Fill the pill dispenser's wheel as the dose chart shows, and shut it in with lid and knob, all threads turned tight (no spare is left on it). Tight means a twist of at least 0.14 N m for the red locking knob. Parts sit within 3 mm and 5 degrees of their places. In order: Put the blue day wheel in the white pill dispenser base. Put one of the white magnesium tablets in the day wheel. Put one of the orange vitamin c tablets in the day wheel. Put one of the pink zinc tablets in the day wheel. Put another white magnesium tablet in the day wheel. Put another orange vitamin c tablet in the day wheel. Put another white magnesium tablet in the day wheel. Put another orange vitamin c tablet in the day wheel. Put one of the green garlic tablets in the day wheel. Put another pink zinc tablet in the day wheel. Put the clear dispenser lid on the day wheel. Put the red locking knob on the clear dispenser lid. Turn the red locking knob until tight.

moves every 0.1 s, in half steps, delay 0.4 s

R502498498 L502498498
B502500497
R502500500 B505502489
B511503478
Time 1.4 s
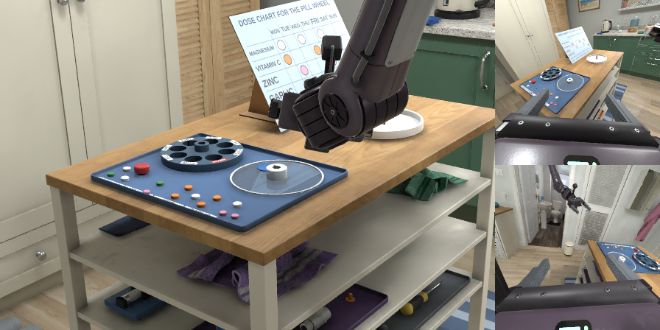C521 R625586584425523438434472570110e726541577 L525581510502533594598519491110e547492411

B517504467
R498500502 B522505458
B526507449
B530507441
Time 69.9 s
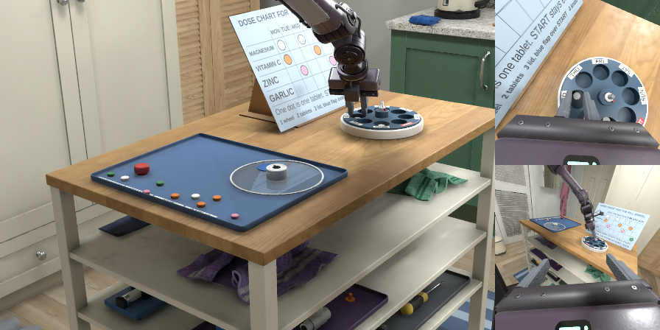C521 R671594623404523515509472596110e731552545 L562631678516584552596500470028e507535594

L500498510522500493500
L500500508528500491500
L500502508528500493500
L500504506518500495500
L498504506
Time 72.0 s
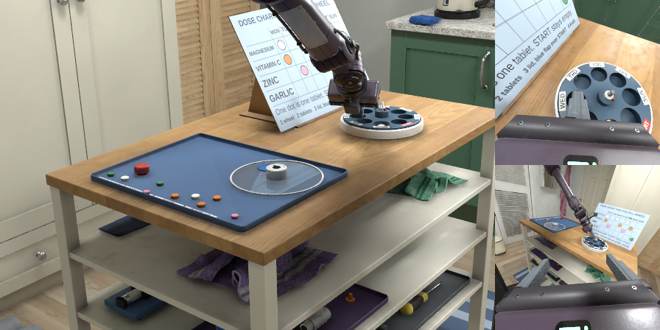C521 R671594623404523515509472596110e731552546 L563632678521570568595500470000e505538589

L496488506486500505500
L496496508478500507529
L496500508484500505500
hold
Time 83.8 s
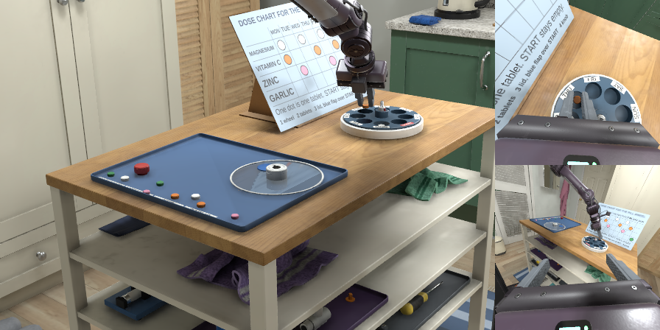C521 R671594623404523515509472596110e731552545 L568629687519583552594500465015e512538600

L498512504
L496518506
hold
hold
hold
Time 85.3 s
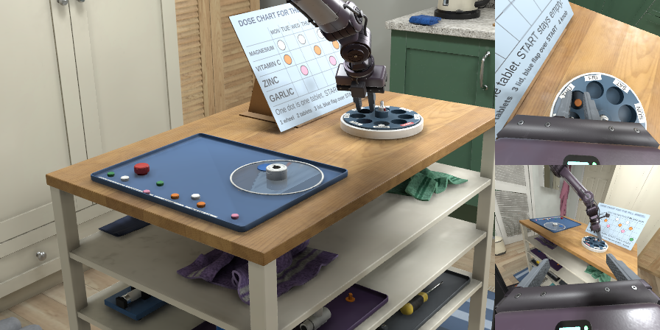C521 R671595623404523515509472596110e731552545 L568631687519583552594500465020e513539600

hold
hold
L498502500498490500485
L498500498498480500500
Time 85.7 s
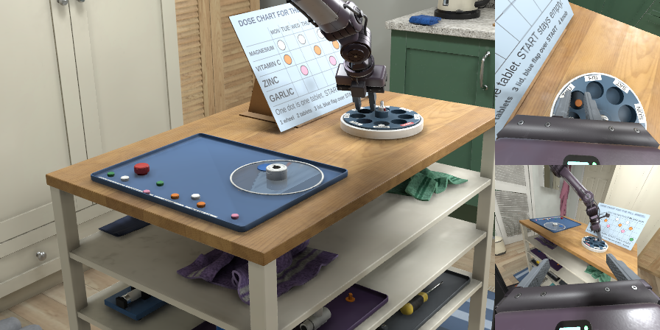C521 R671594623404523515509472596110e731552545 L568631688519583552594500465027e513538600

L498502496500476500500
L498506494500476498500
L498506498500484500500
L498504502500494500500
hold
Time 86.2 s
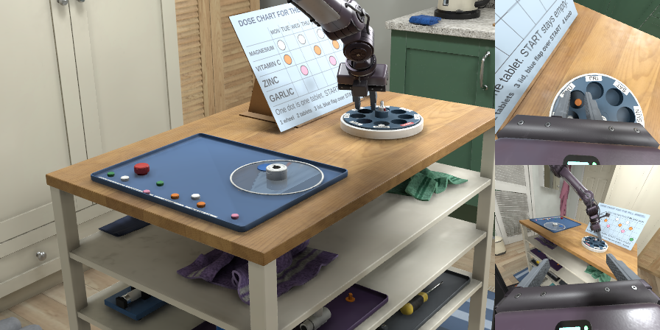C521 R671594623404523515509472596110e731552545 L568630687514583553597500475027e513539599

L498506504500500500488
hold
hold
L498512502
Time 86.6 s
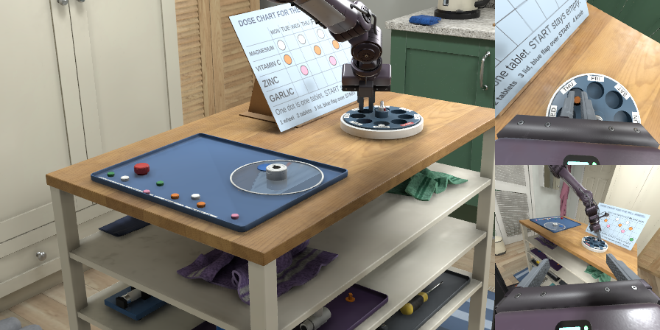C521 R671594623404523515509472596110e731552545 L568630686509583555599500484012e513540599

L498520502
L498522504
L498518506
L496514506
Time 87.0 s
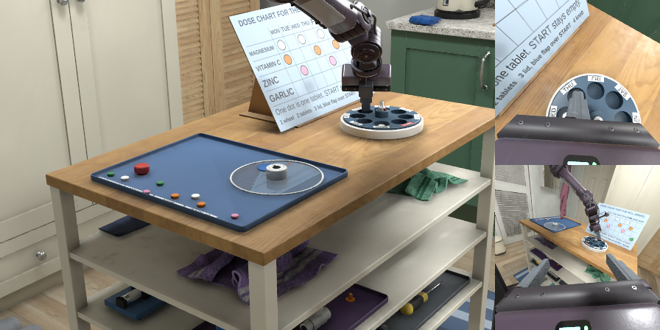C521 R671594623404523515509472596110e731552545 L568630686509583555599500484000e513540599

L496512508
L495510512
L495510514
hold
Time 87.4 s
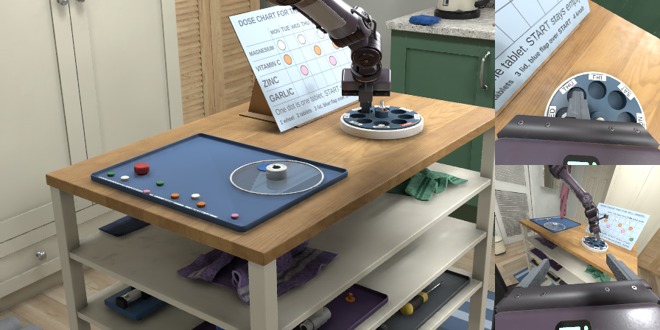C521 R671594623404523515509472596110e731552545 L568633686509583555599500484000e514541599

hold
L498502502
L498494502
L498488502
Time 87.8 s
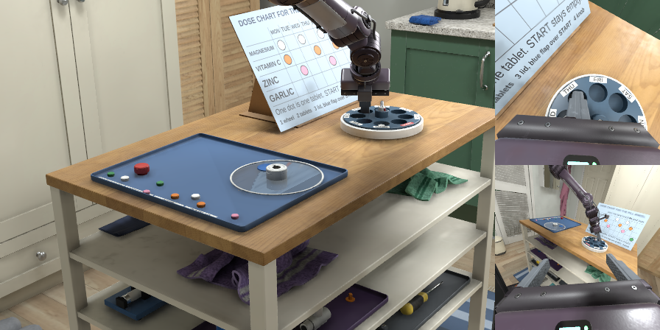C521 R671594623404523515509472596110e731552546 L568633688509583555599500484000e515541600

L500488500500500500528
hold
L498502504
hold
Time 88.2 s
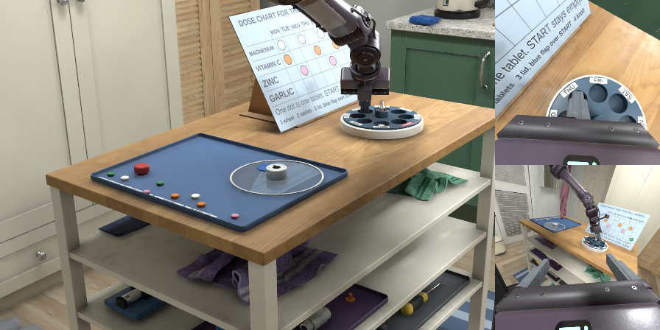C521 R671595623404523515509472596110e731552545 L568632688509583555599500484000e514541600

hold
hold
hold
hold
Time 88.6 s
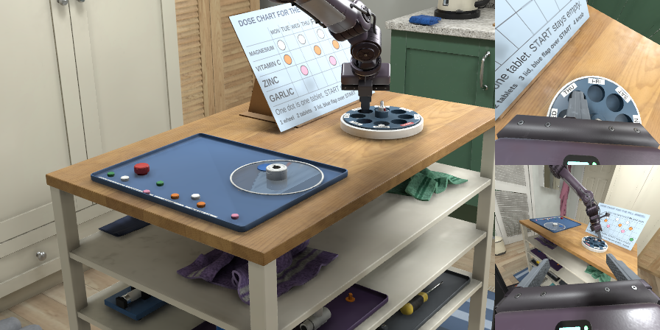C521 R671594623404523515509472596110e731552545 L568630688509583555599500484012e514540600

L490490492498496500500
L477478479496490498500
L456478454494482498500
L434488429494476498500
L420496412494472498500
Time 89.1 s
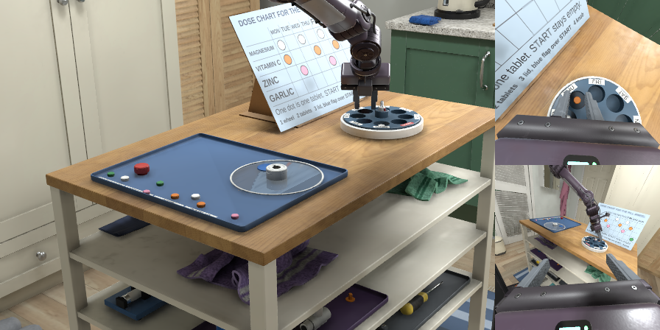C521 R671594623404523515509472596110e731552545 L568630688509583555599500484028e514540600

L411502402492470498500
L409504400492470500500
L411506402494470500500
L411508402496470500500
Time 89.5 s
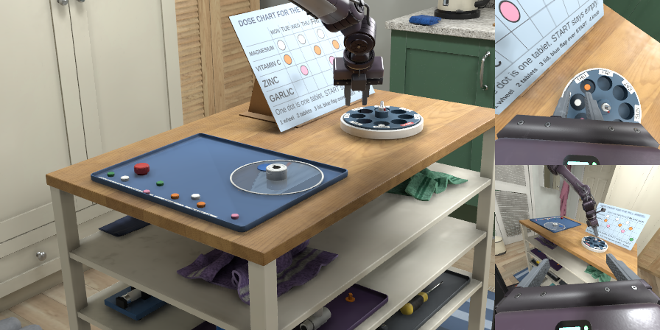C521 R671594623404523515509472596110e731552545 L557624675501585552600499499028e502533589

L409508400496470500500
L409506400496470500500
L409504400498470502500
L409504400498470502500
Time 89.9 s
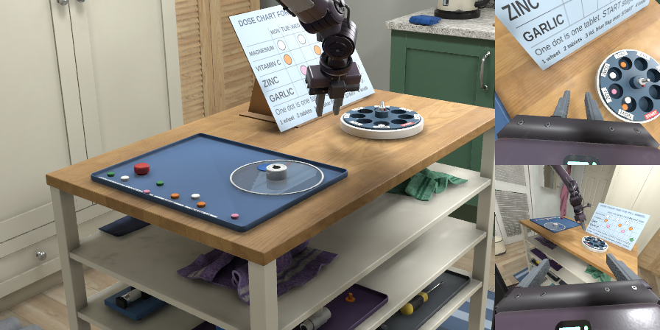C521 R671594623404523515509472596110e731552546 L537624652490587548597499522028e493520576

L409506400500470502500
L409506400500470504500
L411504400500470504500
L409504402502472504500e503454484
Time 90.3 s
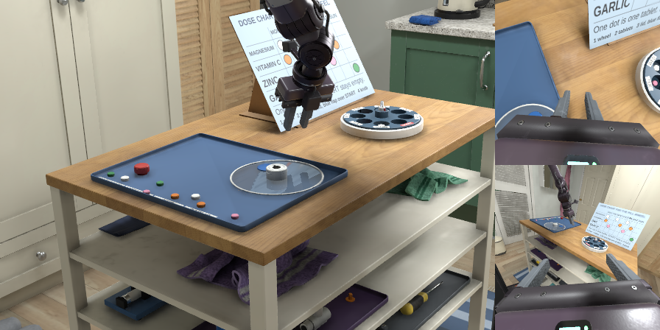C521 R671594623404523515509472596110e731552546 L517624629479588542590500544028e489505567

L409504402504472504500e503462486
L409504402506470504500e504474492
L411508402504470506500
L424512418504474506500
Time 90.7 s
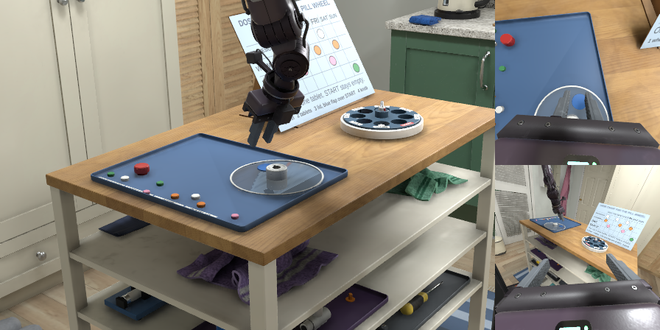C521 R671594623404523515509472596110e731552546 L500624609469587537579502562028e489496564

L437518435504480504500
L458522458504486504500
L477522477502490502500
L488518491500494502500
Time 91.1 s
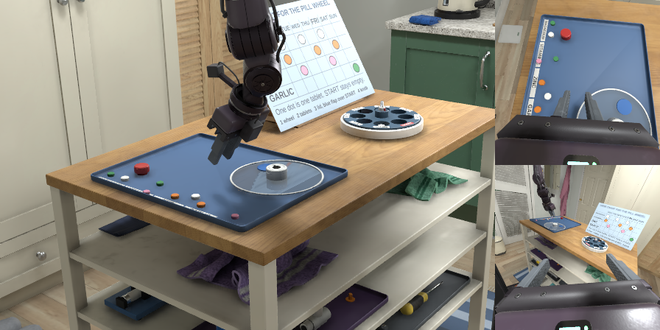C521 R671594623404523515509472596110e731552546 L479625584457585532561501579028e489492562

L494516500
L498512504500498500500
hold
hold
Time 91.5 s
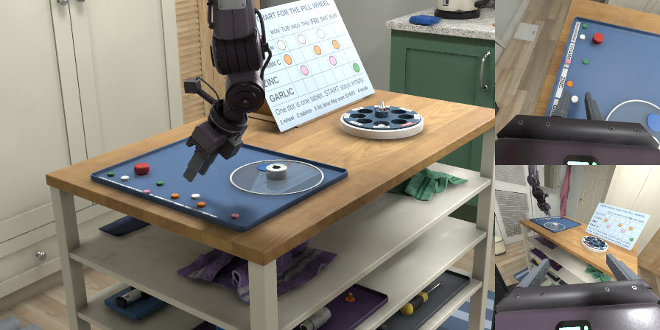C521 R671594623404523515509472596110e731552546 L471628575452583529552500585028e489496563

L498506504
hold
hold
L498522504
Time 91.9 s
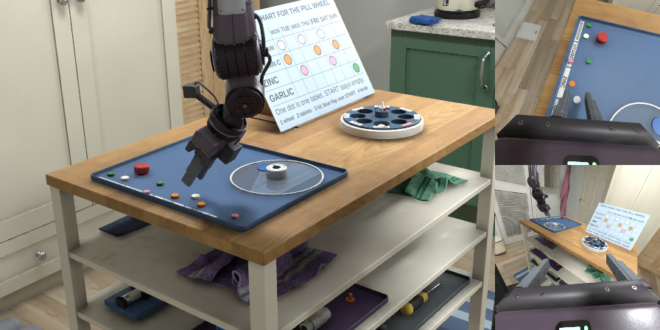C521 R671594623404523515509472596110e731552546 L471629575451583529551500586028e489497563

L496536504
L496540504
L496536504
L498522504
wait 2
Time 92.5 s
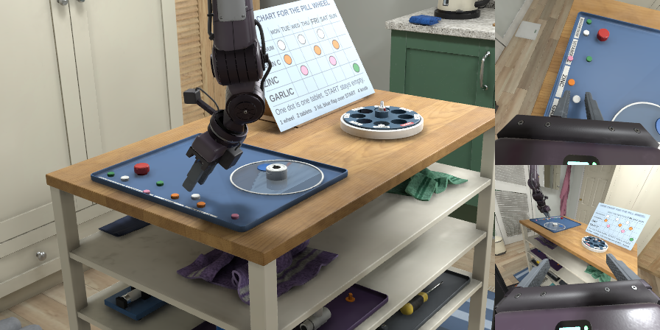C521 R671594623404523515509472596110e731552546 L471634575451583529551500586028e489502563

L498506502500500500485
hold
hold
L496504504
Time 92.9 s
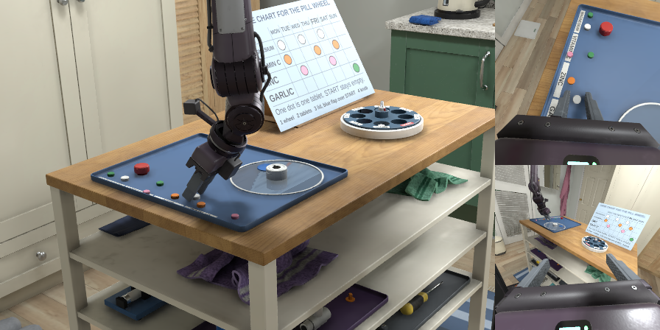C521 R671594623404523515509472596110e731552546 L471637575451583529551500586028e489505564

hold
hold
hold
L498504504500502500496
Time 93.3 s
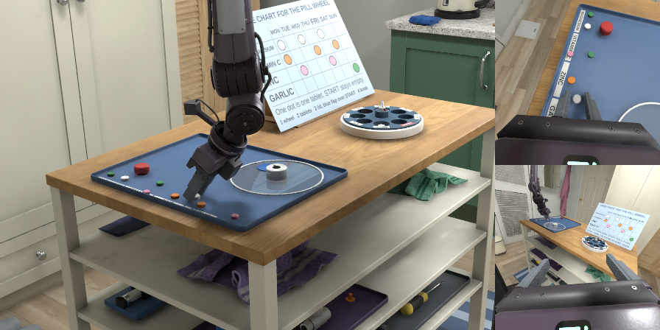C521 R671594623404523515509472596110e731552546 L471637575451583529551500586016e489505564

hold
L498506502
hold
L498494502500502498505
L500476504498504498500
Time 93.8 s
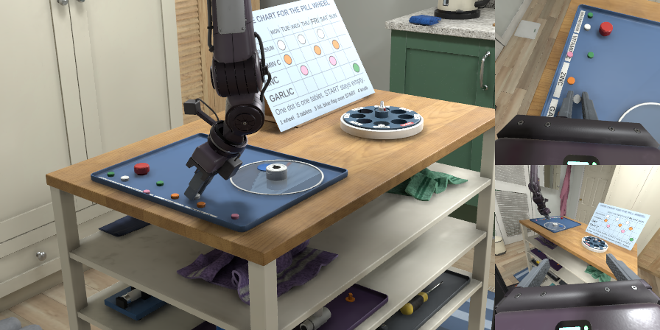C521 R671594623404523515509472596110e731552546 L471637575451582529551500586016e489505564

L509452514496510498500
L519430527494518496500
L540430548494526494500
L566448575492530492500
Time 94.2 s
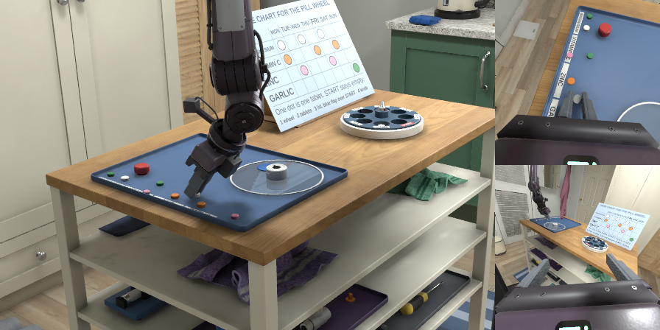C521 R671594623404523515509472596110e731552546 L471634575452583529553500585016e489501563

L580472590492532492500
L587492598494534494500
L587502598494532494500
L589506600496532494500
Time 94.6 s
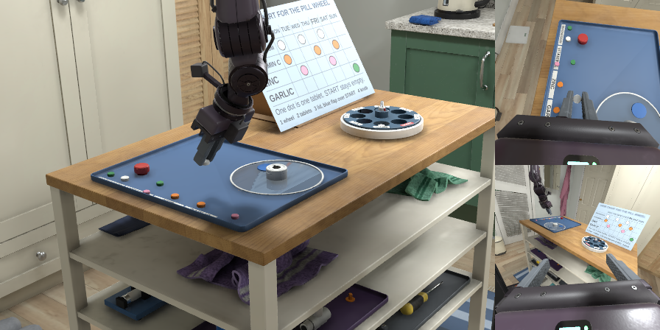C521 R671594623404523515509472596110e731552546 L478620582459585532564502576016e490488562

L589506598496532494500
L591504598498532496500
L589504600498532496500
L589504600500532496500
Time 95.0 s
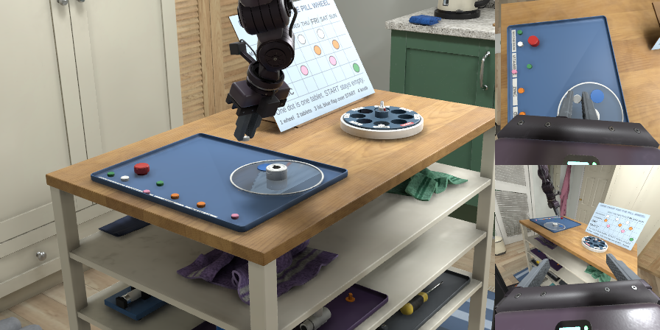C521 R671594623404523515509472596110e731552546 L500617606473589537583502556016e490487562

L589504598500532496500
L589504598502532496500
L589504598502532496500
L589504598504532498500e522570549
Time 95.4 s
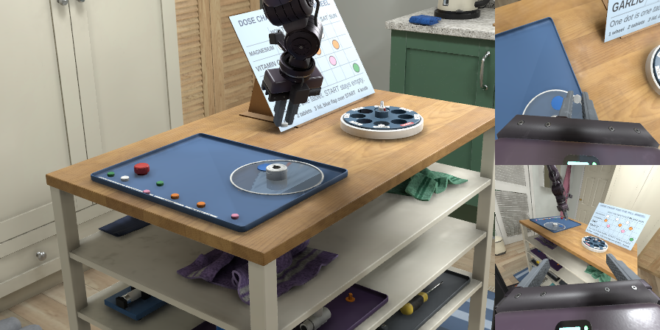C521 R671594623404523515509472596110e731552546 L521618627485590541594501534016e489500566

L589502598504532498500
L589502600506532498500
L589504598506530500500
L589502598508530500500
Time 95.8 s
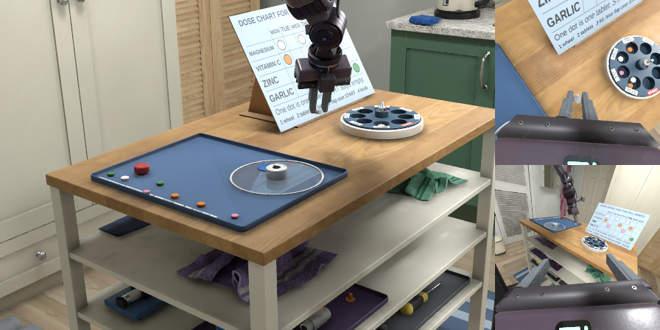C521 R671594623404523515509472596110e731552546 L541618648497590544600498510016e492517574

L589506596508532498500
L587514592510532498500
L572528579510530500500
L551544558510524500500
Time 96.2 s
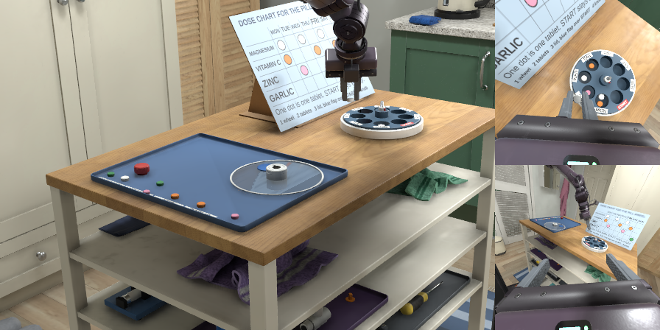C521 R671595623404523515509472596110e731552546 L561617669509587548599498485016e501531588

L528550533508518500500
L509544514506512500500
L498532504
L498520502502502500500
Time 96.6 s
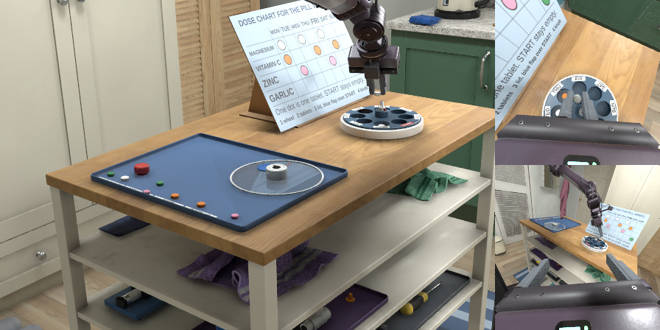C521 R671595623404523515509472596110e731552545 L576621685520584550594499466016e511538598

L498514504
hold
hold
L498506502
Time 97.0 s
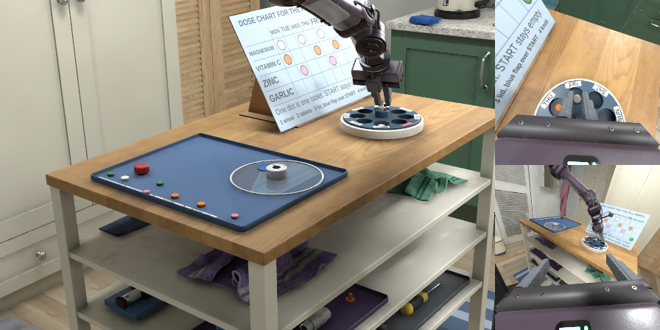C521 R671594623404523515509472596110e731552545 L579628687524582552591500458016e516542600

hold
hold
hold
L496508502
L492512502
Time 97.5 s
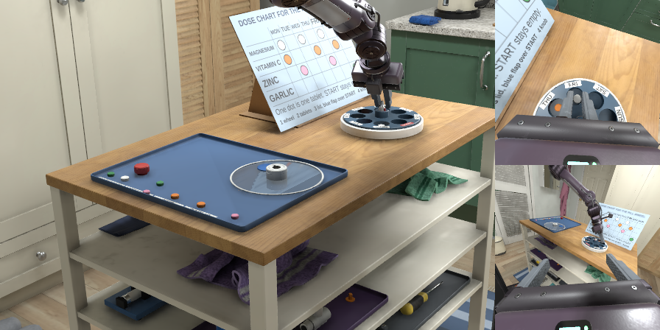C521 R671595623404523515509472596110e731552545 L579629688524582552591500458016e516542600

L492512502
L496510504
hold
hold
hold
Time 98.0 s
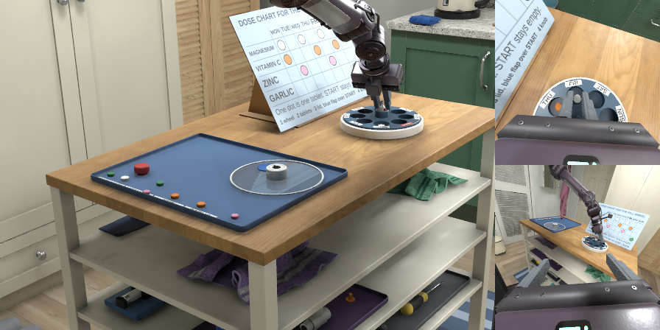C521 R671595623404523515509472596110e731552545 L578630687523582552591500458016e516543600

L500506502498502500510
L498506502498502500505
L498506504500500500500
hold
hold
